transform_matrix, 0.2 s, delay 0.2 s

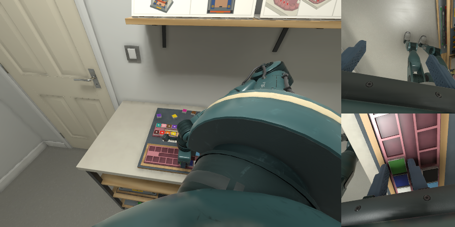R 222 -337 38, 0 0 -100, 51 -86 0, 35. L 347 350 357, 0 0 -100, 0 -100 0, 110. Base. Head -52 41. Camera 82 -66 589, 47 -59 -66, -78 -62 0
right matrix: 0.862 0.507 -0.002 0.222 0.507 -0.862 0.004 -0.337 0.000 -0.005 -1.000 0.038; gripper: 0.035
left matrix: 1.000 0.002 0.002 0.347 0.002 -1.000 0.000 0.350 0.002 0.000 -1.000 0.357; gripper: 0.110
base: 0.000 0.000 0.000
head: -0.902 0.721

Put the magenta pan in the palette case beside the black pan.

right matrix: 0.873 0.487 0.025 0.234 0.487 -0.873 0.009 -0.376 0.026 0.005 -1.000 0.057
